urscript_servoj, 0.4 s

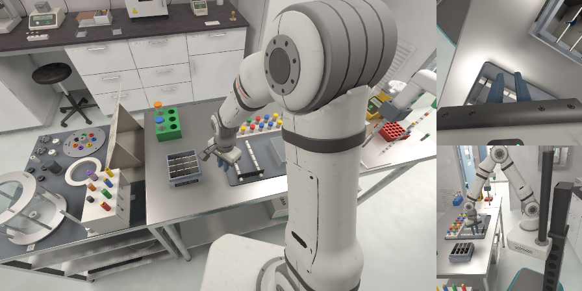R joints -35 23 126 1 31 63, 397 240 77, -1 0 -100, 48 88 0, 18. Torso joints 554. Base. Head 13 51. Camera -2 167 699, 61 14 -78, 23 -97 0
servoj([-0.6148, 0.4014, 2.1976, 0.0125, 0.5492, 1.1022])
rq_move(214)
set_torso([0.554])
set_base([0.000, 0.000, 0.0000])
set_head([0.2269, 0.8900])

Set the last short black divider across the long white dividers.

servoj([-0.5070, 0.3743, 2.2578, 0.0069, 0.5153, 1.3014])
